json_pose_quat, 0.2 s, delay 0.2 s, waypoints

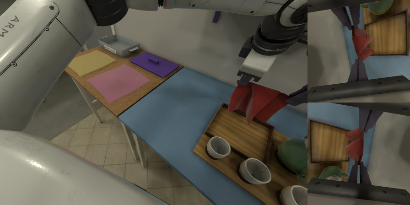R 522 -245 946, 50 -13 -86, 82 -26 51, 8. L 562 -118 945, 48 -17 -86, -82 26 -51, 2. Base. Camera 143 32 1186, 62 28 -74, 41 -91 0
{"right": {"position": [0.522, -0.245, 0.946], "rotation": [0.207, 0.776, 0.572, 0.167], "gripper": 0.008}, "left": {"position": [0.562, -0.118, 0.945], "rotation": [0.148, -0.568, 0.779, -0.219], "gripper": 0.002}, "base": [0.000, 0.000, 0.000]}

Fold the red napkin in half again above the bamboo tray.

{"right": {"position": [0.512, -0.253, 0.923], "rotation": [0.210, 0.782, 0.564, 0.163], "gripper": 0.004}, "left": {"position": [0.550, -0.126, 0.921], "rotation": [0.147, -0.560, 0.785, -0.219], "gripper": 0.001}}
